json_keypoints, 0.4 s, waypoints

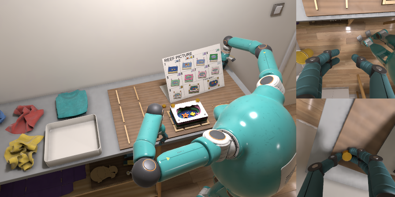R 484 -598 31, -1 4 -100, 2 100 4, 16, tips 0 -16 145, 12 16 146, -12 18 146. L 301 305 184, 0 -1 -100, -59 -81 0, 28, tips 0 23 146, 12 -23 147, -12 -22 147. Base. Camera -181 785 1174, 52 -48 -71, -70 -71 -4
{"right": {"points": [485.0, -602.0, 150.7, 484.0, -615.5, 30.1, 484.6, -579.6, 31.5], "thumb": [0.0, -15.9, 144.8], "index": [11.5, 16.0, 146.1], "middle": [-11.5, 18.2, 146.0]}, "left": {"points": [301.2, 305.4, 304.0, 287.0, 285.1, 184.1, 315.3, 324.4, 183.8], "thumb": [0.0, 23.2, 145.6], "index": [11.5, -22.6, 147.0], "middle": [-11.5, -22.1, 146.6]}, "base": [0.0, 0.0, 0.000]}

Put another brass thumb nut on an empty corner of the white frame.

{"right": {"points": [464.7, -602.9, 191.1, 465.4, -609.0, 70.8, 463.3, -588.4, 71.6], "thumb": [0.0, -4.5, 140.5], "index": [11.5, 7.2, 143.2], "middle": [-11.5, 8.2, 143.0]}, "left": {"points": [301.4, 305.7, 303.9, 287.2, 285.5, 184.0, 315.4, 324.6, 183.8], "thumb": [0.0, 23.3, 145.6], "index": [11.5, -22.7, 147.0], "middle": [-11.5, -22.5, 146.6]}, "base": [0.0, 0.1, 0.000]}
